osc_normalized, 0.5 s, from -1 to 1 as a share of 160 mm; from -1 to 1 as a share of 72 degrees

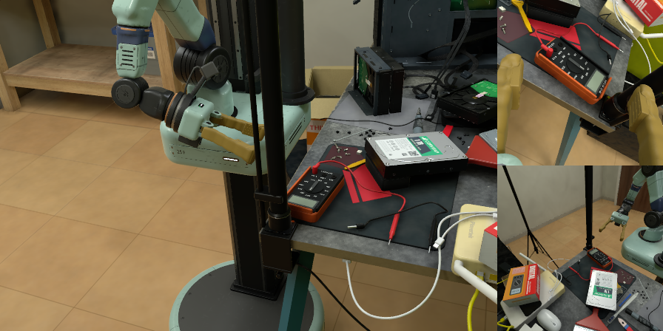R 200 158 105, -16 91 -39, 95 25 19, 100. Camera 908 479 541, -77 -36 -53, -38 92 -8

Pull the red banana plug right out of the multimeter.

[0.000, 0.001, -0.107, 0.000, 0.000, 0.000, -1.00]
